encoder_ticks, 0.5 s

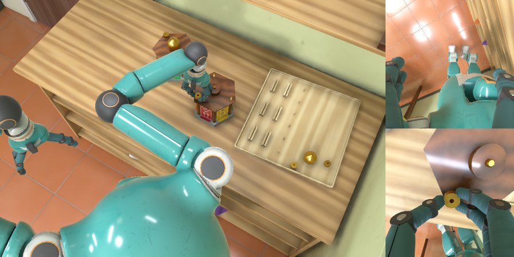R joints 128 -9 112 121 82 87 -130, 395 -358 154, 0 0 -100, -70 -71 0, 13, tips 0 -15 145, 12 16 146, -12 15 147. L joints 131 72 -58 121 -47 106 -1, 300 146 377, 0 0 -100, 0 -100 0, 126, tips 0 75 145, 12 -74 147, -12 -74 147. Torso joints 437. Base. Camera -225 -51 1257, 41 -19 -89, -47 -88 -3
3506,1940,3320,3430,2984,3036,571,13,0,-15,145,12,16,146,-12,15,147,3534,2862,1388,3420,1516,3255,2035,126,0,75,145,12,-74,147,-12,-74,147,437,0,0,2048

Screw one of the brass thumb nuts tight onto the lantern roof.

3496,1941,3328,3432,2996,3032,566,0,0,-2,140,12,5,142,-12,3,142,3534,2862,1388,3420,1516,3255,2036,126,0,75,145,12,-74,147,-12,-74,147,437,0,0,2048
